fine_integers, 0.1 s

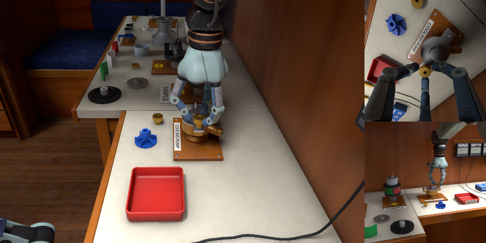R 583 -67 97, -1 0 -100, 99 -12 -1, 30, tips 0 -23 147, 21 12 147, -20 11 146. Camera 436 -530 410, 19 80 -56, 98 -22 2
58327,-6744,9684,-23423,-20862,67,3049,0,-2322,14655,2052,1172,14656,-1982,1144,14645

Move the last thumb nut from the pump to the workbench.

58328,-6741,9637,-23374,-20917,58,2204,0,-1822,14655,1652,972,14656,-1582,944,14645
